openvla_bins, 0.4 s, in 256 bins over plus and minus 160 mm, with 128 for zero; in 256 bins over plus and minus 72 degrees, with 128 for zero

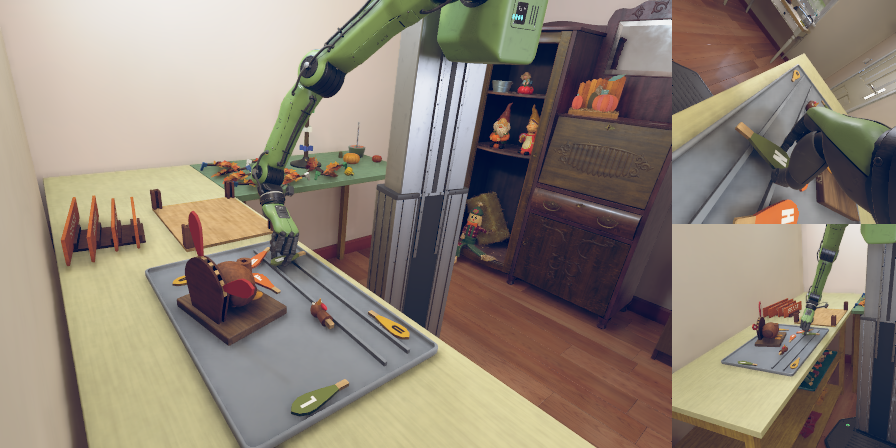R -145 89 992, -24 95 21, 66 32 -68, 16, tips 15 25 124, 17 68 126, 6 43 67, -10 41 59. Base. Camera 495, 6 -93 -37

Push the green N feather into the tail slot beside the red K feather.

147 115 87 119 111 116 2 128 129 127 127 127 127 128 129 126 128 129 127 128 128 128
